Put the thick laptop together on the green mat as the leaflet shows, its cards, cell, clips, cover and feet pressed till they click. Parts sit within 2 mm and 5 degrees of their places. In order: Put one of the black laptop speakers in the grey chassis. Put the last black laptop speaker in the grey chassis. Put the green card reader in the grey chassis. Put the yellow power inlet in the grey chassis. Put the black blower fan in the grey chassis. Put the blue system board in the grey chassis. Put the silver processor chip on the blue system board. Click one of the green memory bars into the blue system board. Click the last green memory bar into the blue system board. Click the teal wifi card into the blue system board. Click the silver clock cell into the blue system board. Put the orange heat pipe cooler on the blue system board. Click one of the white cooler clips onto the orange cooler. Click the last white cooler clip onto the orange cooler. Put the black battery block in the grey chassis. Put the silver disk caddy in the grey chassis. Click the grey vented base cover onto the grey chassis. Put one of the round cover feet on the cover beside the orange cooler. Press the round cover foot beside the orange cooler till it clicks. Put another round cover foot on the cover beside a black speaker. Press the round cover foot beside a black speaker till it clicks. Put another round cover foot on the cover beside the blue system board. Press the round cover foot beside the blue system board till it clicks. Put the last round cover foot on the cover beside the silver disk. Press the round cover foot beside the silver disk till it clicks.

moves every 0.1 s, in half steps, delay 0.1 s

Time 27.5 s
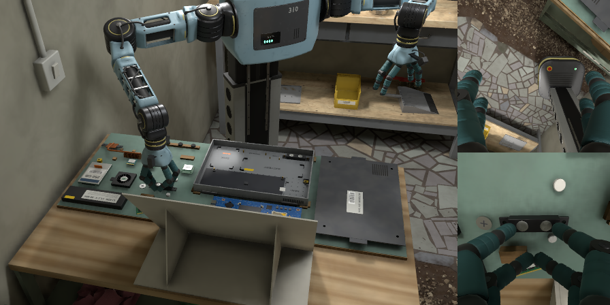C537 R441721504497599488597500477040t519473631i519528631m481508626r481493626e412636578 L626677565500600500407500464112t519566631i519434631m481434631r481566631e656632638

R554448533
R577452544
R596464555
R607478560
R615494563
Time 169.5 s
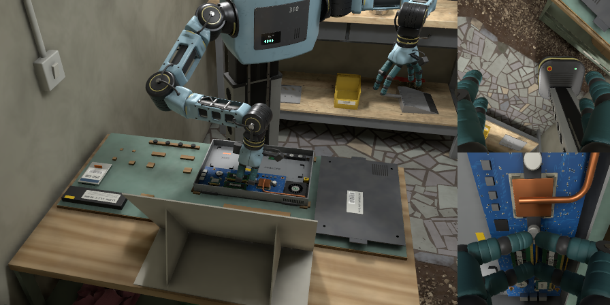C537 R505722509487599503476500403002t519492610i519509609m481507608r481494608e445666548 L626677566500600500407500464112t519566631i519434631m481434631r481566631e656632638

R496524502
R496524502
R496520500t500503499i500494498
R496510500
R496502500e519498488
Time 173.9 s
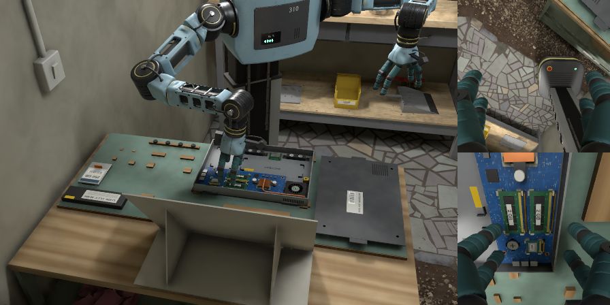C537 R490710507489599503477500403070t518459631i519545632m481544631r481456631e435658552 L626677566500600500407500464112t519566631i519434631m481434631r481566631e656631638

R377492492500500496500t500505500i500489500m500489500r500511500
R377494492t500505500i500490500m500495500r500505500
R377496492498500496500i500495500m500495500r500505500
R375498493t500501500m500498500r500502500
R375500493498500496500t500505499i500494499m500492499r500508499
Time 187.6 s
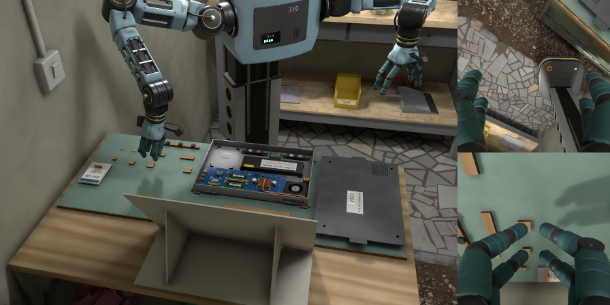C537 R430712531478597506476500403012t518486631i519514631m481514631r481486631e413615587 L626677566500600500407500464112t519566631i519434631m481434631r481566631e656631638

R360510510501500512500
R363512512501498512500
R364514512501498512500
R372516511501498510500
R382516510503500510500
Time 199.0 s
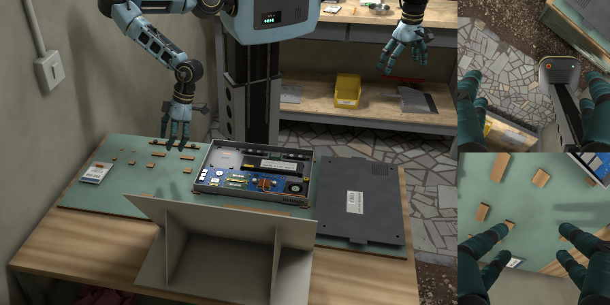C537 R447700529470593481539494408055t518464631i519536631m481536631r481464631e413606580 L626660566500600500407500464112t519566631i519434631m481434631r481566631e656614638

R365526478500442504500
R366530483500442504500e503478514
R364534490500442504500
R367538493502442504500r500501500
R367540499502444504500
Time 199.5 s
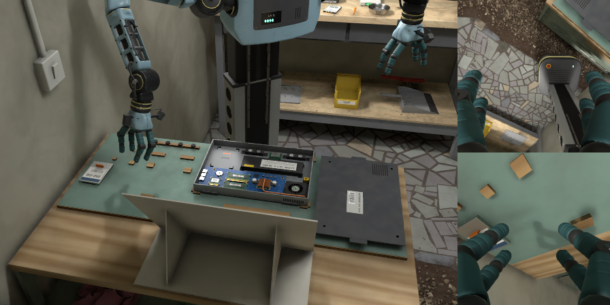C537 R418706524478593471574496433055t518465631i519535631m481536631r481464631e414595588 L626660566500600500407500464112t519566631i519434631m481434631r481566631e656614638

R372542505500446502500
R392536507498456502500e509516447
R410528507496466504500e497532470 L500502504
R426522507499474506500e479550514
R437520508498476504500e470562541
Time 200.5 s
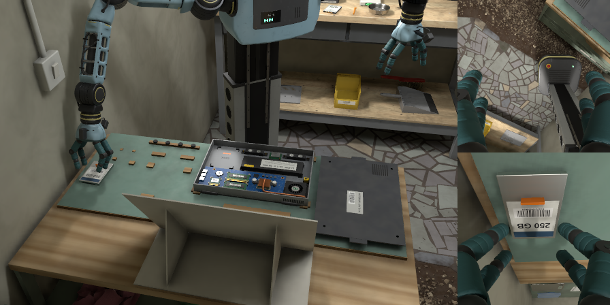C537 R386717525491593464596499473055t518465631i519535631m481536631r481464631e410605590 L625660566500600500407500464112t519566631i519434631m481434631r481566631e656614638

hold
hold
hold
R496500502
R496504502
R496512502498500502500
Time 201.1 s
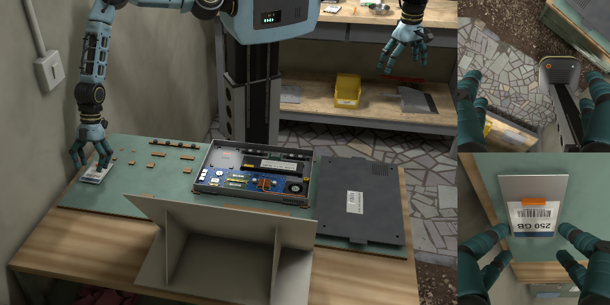C537 R386717525490593464596499473055t518465631i519535631m481536631r481464631e410605590 L626660566500600500407500464112t519566631i519434631m481434631r481566631e656614638

R496520502
R494524503
R494522503
R494518503
R494512505
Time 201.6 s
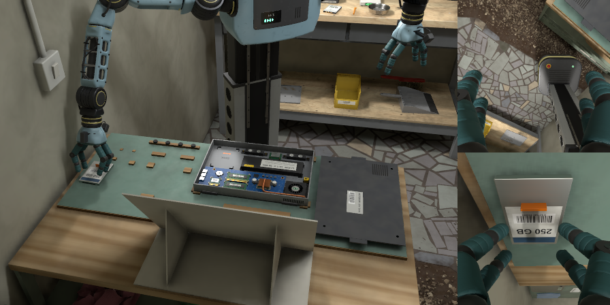C537 R386720525490593464596500473055t518465631i519535631m481536631r481464631e410608589 L626660566500600500407500464112t519566631i519434631m481434631r481566631e656614638

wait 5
R496502504
Ri500501500
hold
hold
Rt500505500i500495500m500490500r500505500
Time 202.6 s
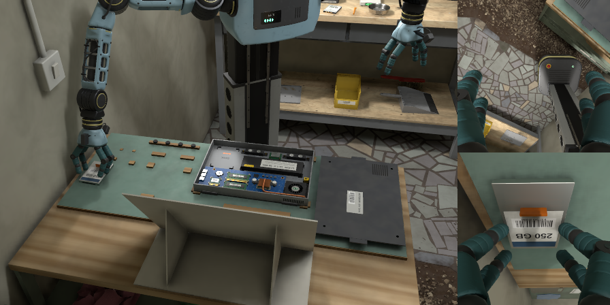C537 R386722525490593464596500473055t518465631i519536631m481536631r481464631e410608588 L626660566500600500407500464112t519566631i519434631m481434631r481566631e656614638

hold
Rt500505500m500495500r500505500
Rt500501500i500495500m500496500r500505500
R496502502i500499500r500506500
Rt500505499i500492498m500492498r500507498
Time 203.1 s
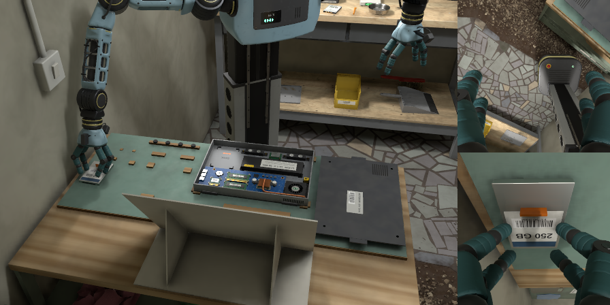C537 R386722525490593464596500473049t518468631i519532631m481528631r481470632e410608588 L626660566500600500407500464112t519566631i519434631m481434631r481566631e656614638

Rt500511498i500484497m500485496r500513496
Rt500515496i500478494m500481493r500517494
Rm500486495
Rt500515497r500508498
Rm500498500r500502500
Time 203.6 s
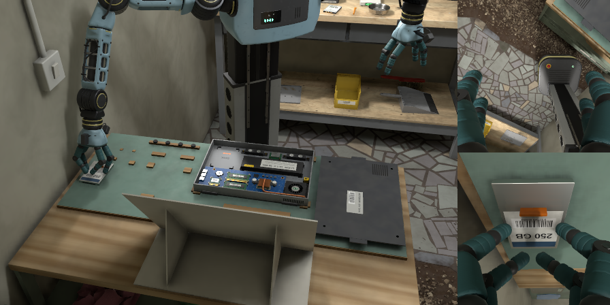C537 R386722525490593464596500473049t518468631i519532631m481509626r481488626e410608588 L626660566500600500407500464112t519566631i519434631m481434631r481566631e656614638

hold
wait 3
R496500502e499514492
R496494502
R496482502
R502468504
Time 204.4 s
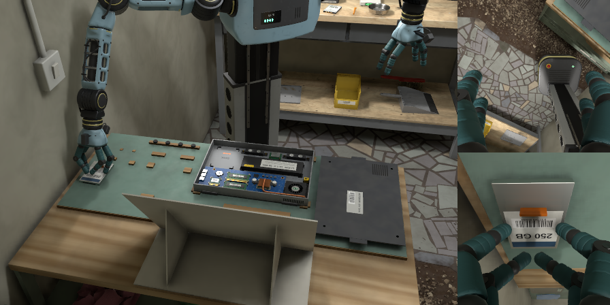C537 R386721525490593464596500473049t518468631i519532631m481508626r481489627e410609589 L625660565500600500407500464112t519566631i519434631m481434631r481566631e656614638

R513460505500498500500
R535462505
R561472506
R587484507
R605492509500498498500
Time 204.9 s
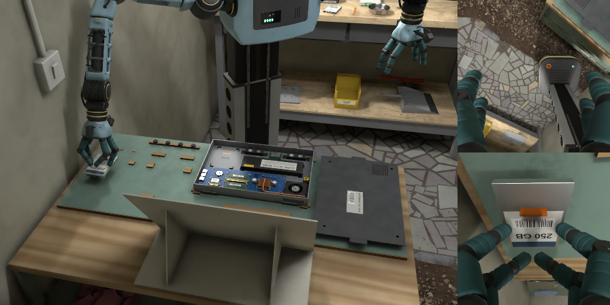C537 R393714525489593464596501473049t518468631i519532631m481508626r481489627e411601590 L625660566501600500407500464112t519566631i519434631m481434631r481566631e656614638

R612494511
R620492512
R626490515
R634490517498498500500
R638490516
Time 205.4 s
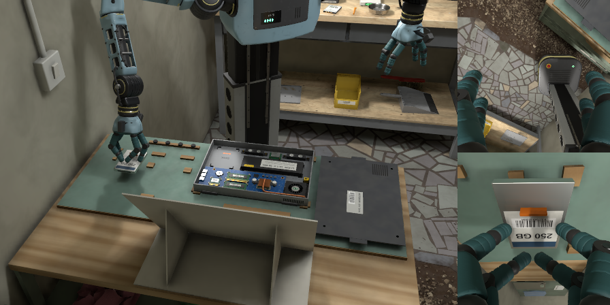C537 R417712527490593464597500474049t518468631i519532631m481508626r481489627e412598592 L625660566500600500407500464112t519566631i519434631m481434631r481566631e656614638

R640490516
R639490520500498498500
R637490522
R637490526
R637490526500498498500
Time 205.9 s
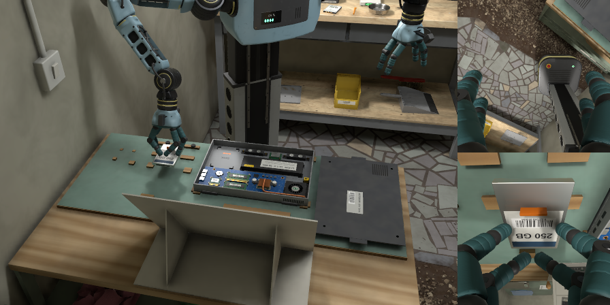C537 R447710530491593463597500475049t518468631i519532631m481508626r481489627e411603590 L626660565500600500407500464112t519566631i519434631m481434631r481566631e656614638

R637490526
R636494528500498500500
R632498529500496500500
R617502528
R599504526
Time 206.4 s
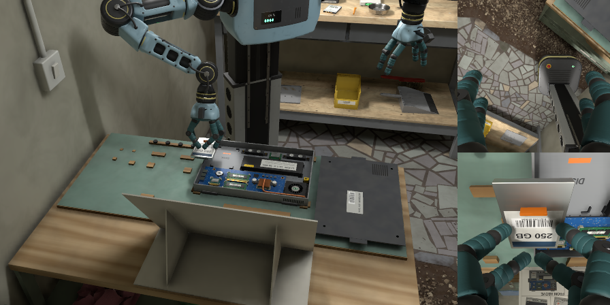C537 R476708535491593463597500477049t518468631i519532631m481508626r481489627e413618576 L626660565500600500407500464112t519566631i519434631m481434631r481566631e656614638

R570518521
R544536514
R519548508
R507548505
R498534504
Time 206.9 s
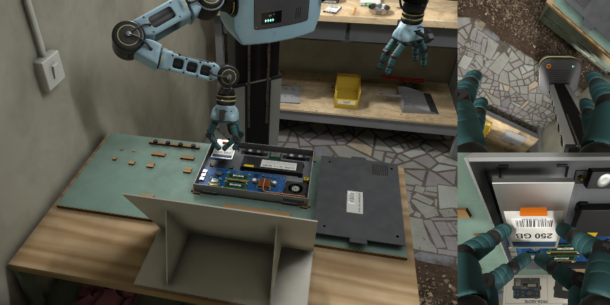C537 R488713538491593463597500477049t518468631i519532631m481508626r481489627e421633565 L626660566500600500407500464112t519566631i519434631m481434631r481566631e656614638

hold
R498506504
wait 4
R496502502
hold
hold
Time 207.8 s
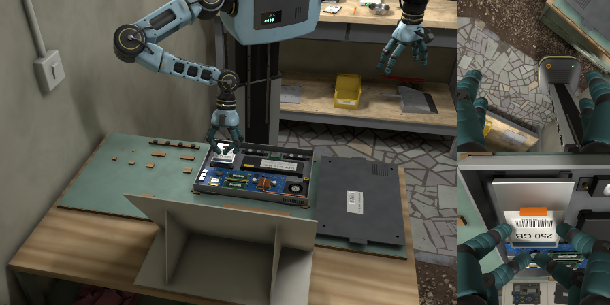C537 R488717538492593463597500477049t518468631i519532631m481508626r481489627e421635565 L626660566500600500407500464112t519566631i519434631m481434631r481566631e656614638

hold
R498506504
R498512504
R498514504
R498514502
R498512502
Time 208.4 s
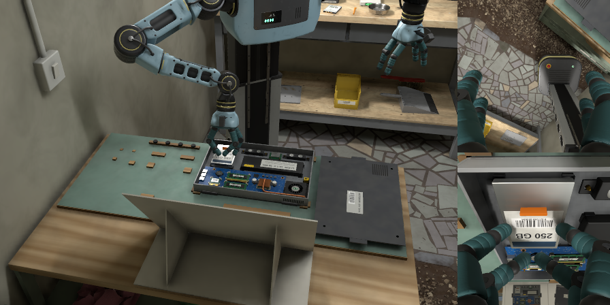C537 R488718538492593463597500477049t518468631i519532631m481508626r481489627e422635565 L626660566500600500407500464112t519566631i519434631m481434631r481566631e656614638

R498512504e513506485
R498508504
hold
hold
hold
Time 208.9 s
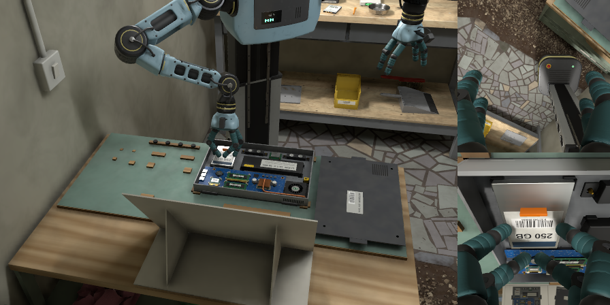C537 R488719538492593463597500477049t518468631i519532631m481508626r481489627e422635564 L626660566500600500407500464112t519566631i519434631m481434631r481566631e656614638

hold
R498502502t500510498i500484497m500507502r500494502
Rt500503500i500494499m500518505r500484504
Rt500497500i500502500m500525505r500477504
Ri500503500m500521503
Rt500496500i500504500
Rt500498500i500503500
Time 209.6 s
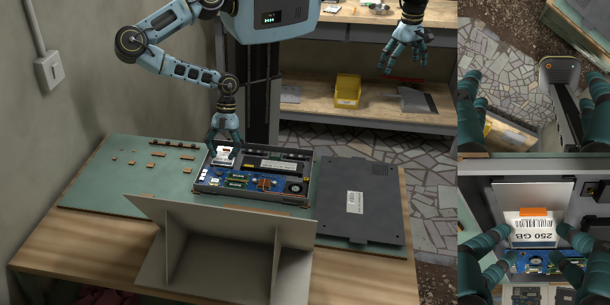C537 R488719538492593463597500477051t518466631i519533631m481529631r481470631e422635564 L626660566500600500407500464112t519566631i519434631m481434631r481566631e656614638

Ri500501500
hold
Rr500499500
R498490502
R498468502
R503446490
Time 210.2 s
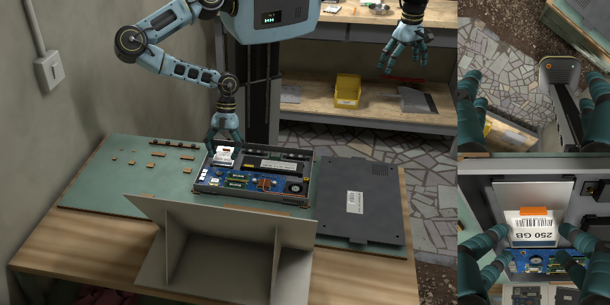C537 R488718538492593463597500477055t518464631i519535631m481535631r481465631e422635564 L626660566500600500407500464112t519566631i519434631m481434631r481566631e656614638

R511432469
R523422449
R538412438
R554406442500500500500
R568404455
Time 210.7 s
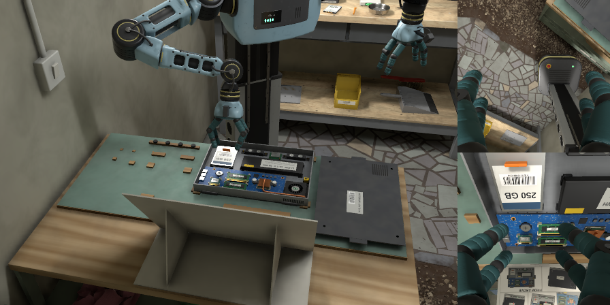C537 R492703529492593463597500477055t518464631i519535631m481535631r481465631e422631562 L626660566500600500407500464112t519566631i519434631m481434631r481566631e656614638

R571412471
R567428487
R548452497
R526476501
hold
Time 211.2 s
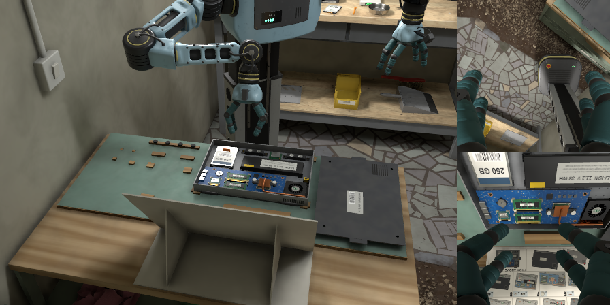C537 R505687524492593464597500477055t518464631i519535631m481535631r481465631e432633552 L626660566500600500407500464112t519566631i519434631m481434631r481566631e656614638

hold
hold
hold
hold
B503505497
B508514493
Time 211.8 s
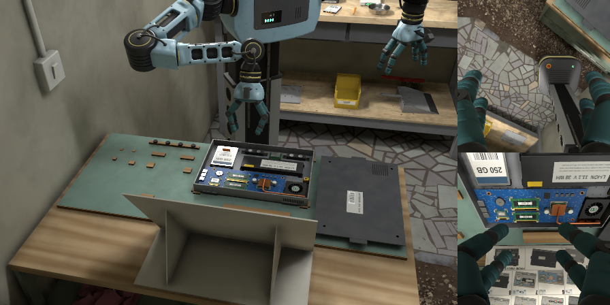C537 R506686524492593463597500477055t518464631i519535631m481535631r481465631e433634551 L626660566500600500407500464112t519566631i519434631m481434631r481566631e656614638

B514525487
B520534482
R510500503 B526542478
B530549475
B533555472
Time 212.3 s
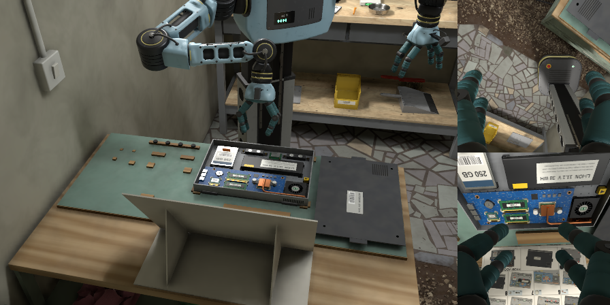C537 R516686522490593464596499472055t518464631i519535631m481535631r481465631e445634553 L637660558500600500405500469112t519566631i519434631m481434631r481566631e671614629

B535558470
B536559469
B535559469
B534557470
B532553472
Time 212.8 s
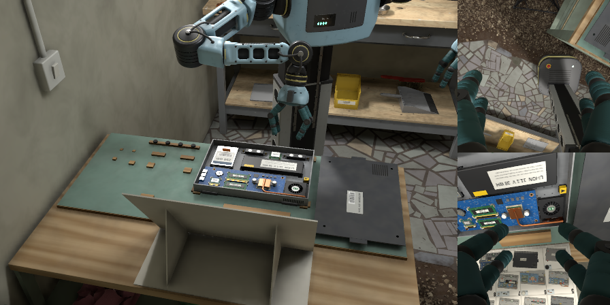C537 R537686517486593465593500462055t518464631i519535631m481535631r481465631e469634555 L662660539500600500402500479112t519566631i519434631m481434631r481566631e703614607

B528546476
B523539480
B518531484
B512521489
B506510494
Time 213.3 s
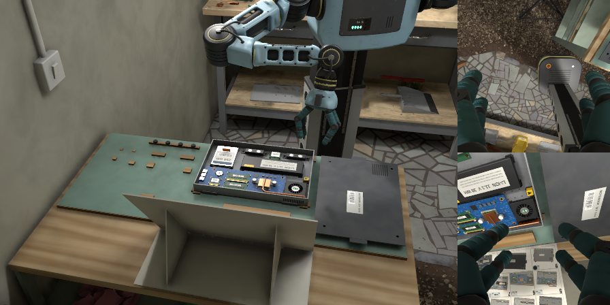C537 R554686511483593467589500455055t518464631i519535631m481535631r481465631e488634555 L680660523500600500401500488112t519566631i519434631m481434631r481566631e726614587

hold
hold
hold
hold
hold
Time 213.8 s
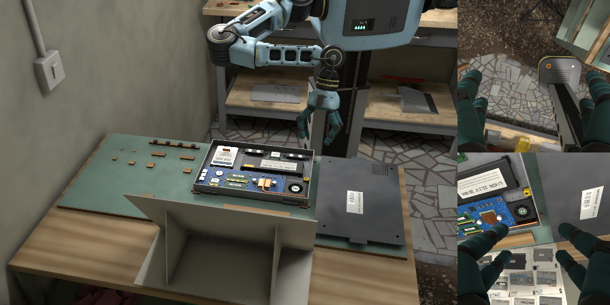C537 R554686511483593467589499454055t518464631i519535631m481535631r481465631e491634555 L680660522500600500401500489112t519566631i519434631m481434631r481566631e728614585

R502502502 L502504502
R498512504e509516489 L498512504e492512479
R496528504e509532489 L497528506e492528479
R496548504e509552489 L498546504e492548479
R498562502e509562491 L500562504e494558479
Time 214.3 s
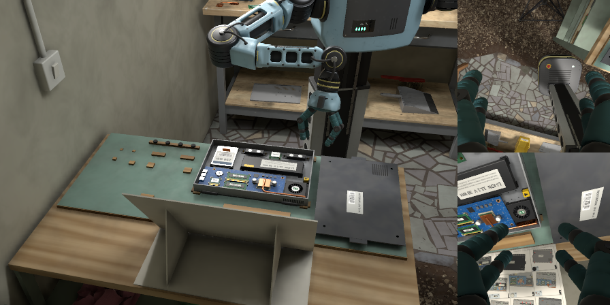C537 R555688511483593467589500454055t518464631i519535631m481535631r481465631e491635555 L681662522500600500401500489112t519566631i519434631m481434631r481566631e728615585

R500568502e509564491 L500568502e494560479
R500564502e509562491 L500564504e494556481
R500558504e509560489 L498558504e494554481
R500554504e509560489 L498554504e492556481
R500554504e509560489 L498554504e492556479
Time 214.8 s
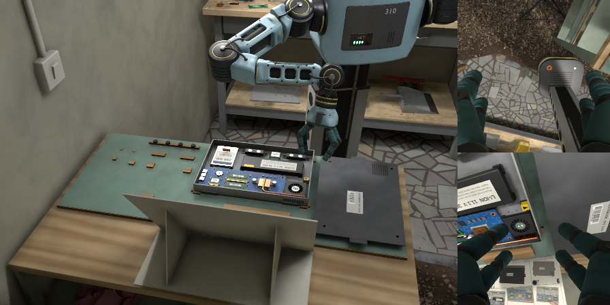C537 R555701511483593467589500454055t518464631i519535631m481535631r481465631e491647555 L681675522500600500401500489112t519566631i519434631m481434631r481566631e728627585

R498548502e509558489 L500548504e492554479
R498536502e507548489 L500536502e492544479
hold
hold
L498500504
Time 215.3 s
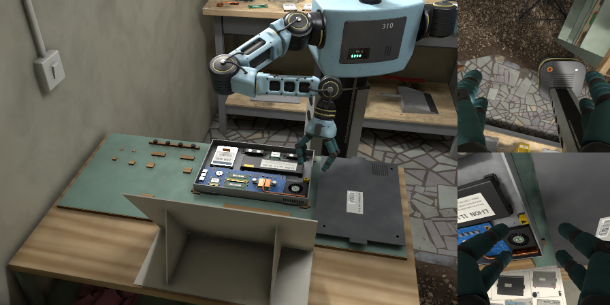C537 R555709511483593467589500454055t518464631i519535631m481535631r481465631e491657555 L681684521500600500401500488112t519566631i519434631m481434631r481566631e728637584

hold
hold
hold
R500498500t500511500i500489500m500489500r500511500 L496498504t500489500i500511500m500511500r500489500
R502492498t500503500i500496500m500496500r500504500 L490492505t500488500i500512500m500512500r500488500
R503488490t500507499i500489498m500489498r500511498 L479492508498502500500t500489500i500511500m500511500r500489500
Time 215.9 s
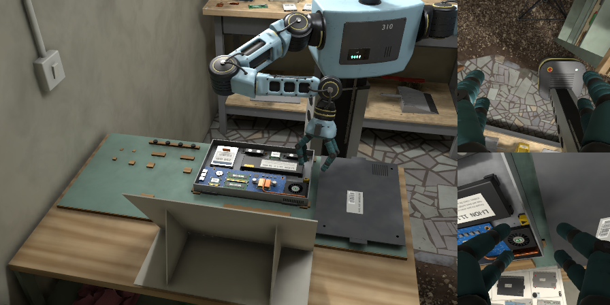C537 R555709511483593467589500454046t518469631i519531631m481531631r481469631e491657555 L681683522500600500401500488104t519560632i519439632m481439632r481561632e728637584

R504488483500498500500t500505500i500495500m500495500r500505500 L465498510496504500500t500489500i500511500m500511500r500489500
R507492471500496500500t500505500i500495500 L447508513494506499500t500489500i500511500m500511500r500489500
R510494461498494500500t500500501i500500501m500500501r500500501 L435514517494508499500t500489500i500511500m500511500r500489500
R513496450498494500500t500505499i500491498m500491498r500509498 L423520518494510501500t500489500i500510500m500510500r500489500
R516496444498494500500t501500500i500499500m500499500r500501500 L418522520492510501500t500489500i500511500m500511500r500489500
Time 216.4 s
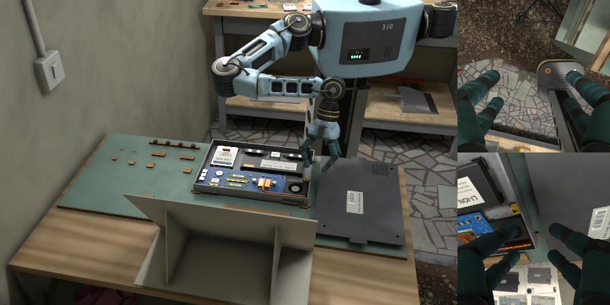C537 R556707505484593466590500456035t518474631i519525631m481525631r481475631e492657552 L672684523501600496400501492070t519542631i519456632m481456632r481544631e727637581

R518498438498494500500t500506498i500492498m500492498r500507498 L414526521492510501500t500489500i500511500m500511500r500489500
R520498436498492500500t500499501i500503501m500503501r500497501 L414526521492510501500t500488500i500511500m500511500r500489500
R518500436498492500500t500499501 L414528521492510501500t500495500i500512500m500512500r500488500
R518500436498492500500 L414530521492510503500t500494499i500505499m500505499r500495499
R517502434498492500500 L416532521492510503500i500506499m500506499r500494499
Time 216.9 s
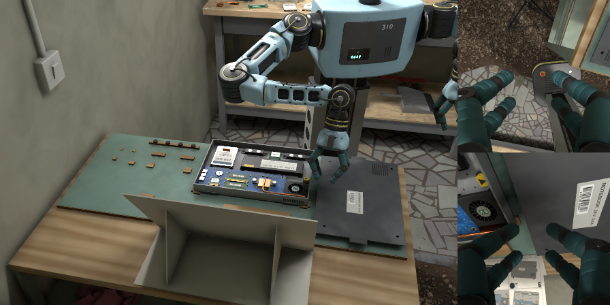C537 R560706491485593465592500460030t519476631i519522631m481523631r481477631e498659546 L654689527501600491400501499040t519528632i519471632m481471632r481528632e722637571

R519504434498492500500 L416532521492510503500t500492498i500510497m500510497r500490497
R519506434496492500500 L416534523492510501500t500499500i500503500m500503500r500497500e449510437
R520506436496492500500 L416534521492510501500t500493499i500511498m500511498r500489498e443512437
R518508436496492500500 L418536520492510501500t500502501i500498501m500498501r500502501e438512440
R518510438498492500500 L418538520492510503500
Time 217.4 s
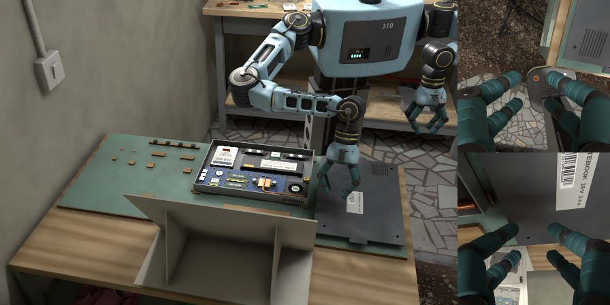C537 R564707476486592464594500465032t519476631i519524631m481524631r481476631e506659540 L636696530500599485400501507023t519520630i519481630m481481630r481519630e712639558

R518510436498492500500 L420540520492510503500t500504501
R520510436 L420540520492510503500
R518512436496494500500 L420542520492510503500
R518514438496492498500 L420542520492510503500
R518516440496492500500 L420544520492510503500
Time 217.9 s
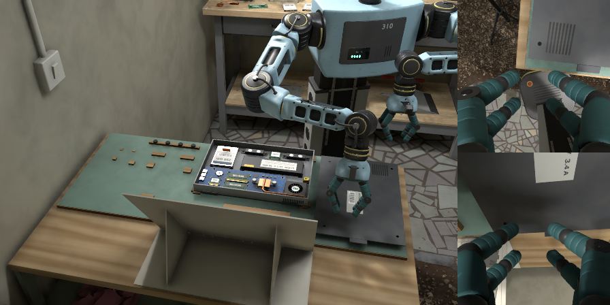C537 R568710462488592463595501470032t519476631i519524631m481524631r481476631e514660534 L619704534498598480401501514031t519524631i519476631m481476631r481523631e697643546

R518516442498492500500 L422546520492510503500
R517514446498494500500 L426546520492510503500
R515514452498494500500 L431544517492508503500
R512512463496494500500 L439538516494508503500
R511512471 L449532513494506503500
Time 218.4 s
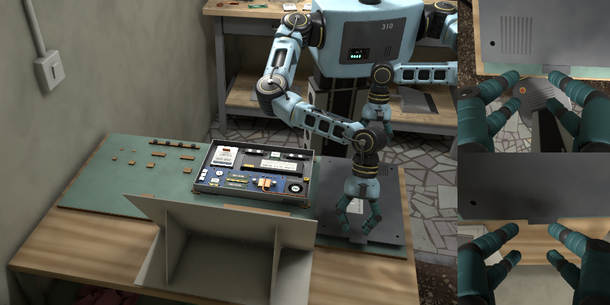C537 R572713449489592462597501475032t519476631i519524631m481524631r481476631e524660530 L602713537496597475402501520031t519524631i519476631m481476631r481523631e680649540

R508508481 L463524512
R505506487498498498500 L475518509496504502500
R504502496 L486512505
L494506505
L500502504500500500500
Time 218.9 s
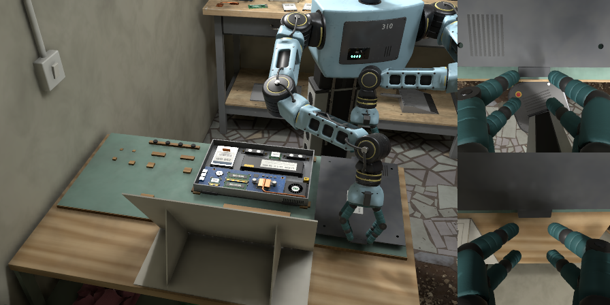C537 R573714444491591461597500477032t519476631i519524631m481524631r481476631e529660529 L595717538494596473403500523031t519524631i519476631m481476631r481523631e672652539

hold
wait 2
R501510506 L500512502
R503518506500500502500 L500520502
R503524506 L500526502
R503522506 L502524502
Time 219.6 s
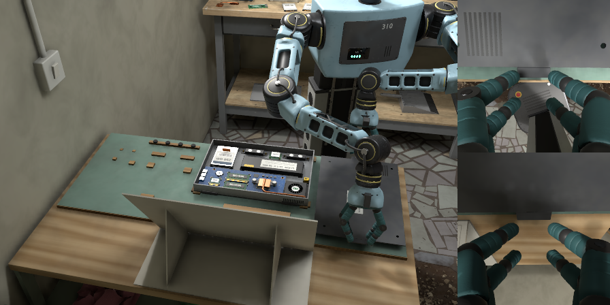C537 R573716444490591461597500477032t519476631i519524631m481524631r481476631e530661529 L595719538494596473403500523031t519524631i519476631m481476631r481523631e672653539

R501518506 L502520504
R501514506 L501516506
L500510504
hold
hold
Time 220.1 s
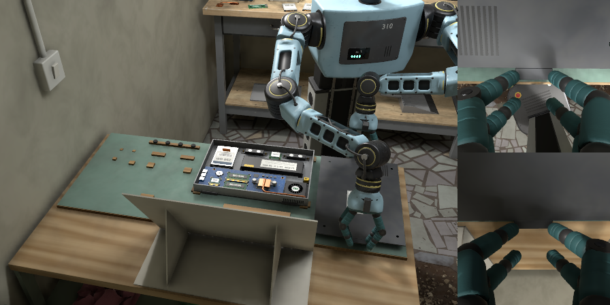C537 R573719444490591461597501477032t519476631i519524631m481524631r481476631e531662529 L596722538494596473403500523031t519524631i519476631m481476631r481523631e671654539

Rt500506500i500495500m500495500r500505500 Lt500495500i500505500m500505500r500496500
Li500510500m500510500
Rt500506500i500495500m500495500r500505500 Lt500495500i500505500m500504500r500496500
Rt500501500i500495500m500495500r500505500 Lt500495500i500502500m500505500r500496500
Ri500499500m500495500r500505500 Lt500499499i500500499m500503500r500496500
Rt500506498i500493498m500494498r500505498 Lr500496500
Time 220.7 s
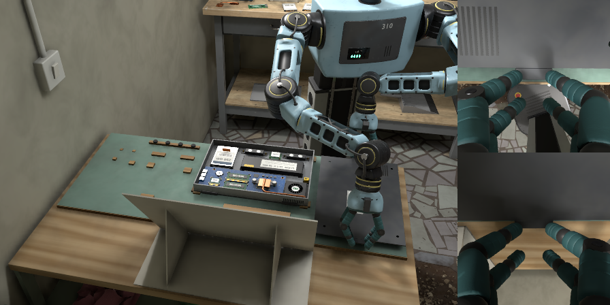C537 R573719444490591461597501477025t519480632i519521632m481518631r481482631e531662529 L595722538494596473403500523025t519520632i519479632m481483631r481519631e672654539

Rt500515495i500481492m500484493r500516493 Lt500495499i500507498m500505499r500496499
Rt500522491i500470486m500475487r500525487 Lt500486496i500519494m500516493r500485494
Rt500524489i500467483m500477486r500524486 Lt500479492i500530487m500525486r500475487
Rm500483490r500517490 Lt500477490i500534483m500524485r500475486
Lm500517489r500482489
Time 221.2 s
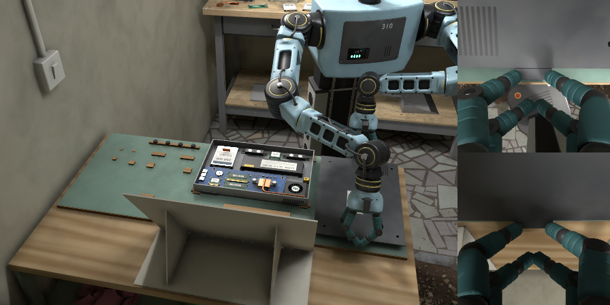C537 R573719444490591461597500477025t519480632i519521632m481505627r481495626e531662529 L595722538494596473403500523025t519520631i519479631m481495627r481507627e672654539

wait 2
R501490506 L502492502
R499476506 L502478504
R487460509500504500500e507478491 L502462504500504500500t500480491i500531486m500514492r500486492
R474452517500508500500t500518493i500474489m500491496r500509496 L501454508500508500500t500486495i500522492m500505498r500494497
R454456523500514500500t500515494i500478491m500495497r500505497 L501458508500514500500t500489496i500518494m500502499r500498499
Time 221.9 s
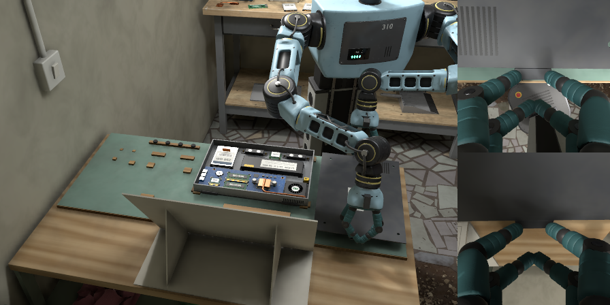C537 R572715444490591461597500476025t519481631i519521632m481505626r481495626e529661529 L596718538493596473403500524025t519519631i519478631m481496626r481507627e672653539

R442466526500518500500t500517494i500474489m500491496r500508496 L501468508500518500500m500502499
R431480531500522500500t500519493i500471487m500488494r500512494 L501482506500522500500
R423490536500526500500t500521491i500468485m500485492r500514492 L502492504500526500500
R412496543500530500500t500523490i500466483m500483490r500517490 L502498504500530500500
R402498548500534500500i500466482 L500500502500532500500t500488496i500520493m500504498r500495498
